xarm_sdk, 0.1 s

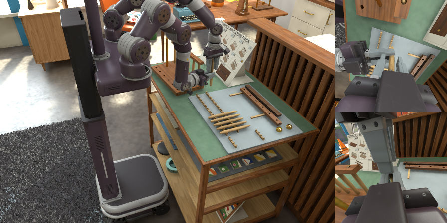R 512 -33 163, 94 32 -12, 33 -95 1, 14. L 512 -32 200, 1 1 -100, 99 12 1, 34. Base. Camera -145 -1156 908, 26 74 -62, 94 -34 -1
right.set_servo_cartesian([511.5, -33.3, 163.1, 174.8, -83.2, 24.3])
right.set_gripper_position(125)
left.set_servo_cartesian([511.8, -32.3, 199.7, 179.6, -0.3, 96.8])
left.set_gripper_position(305)
base.move(0.0, 0.0, 0.0)

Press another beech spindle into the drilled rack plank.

right.set_servo_cartesian([511.5, -33.4, 163.1, 174.8, -83.2, 24.2])
right.set_gripper_position(0)
left.set_servo_cartesian([511.8, -32.7, 199.8, 180.2, -0.2, 96.8])
left.set_gripper_position(0)
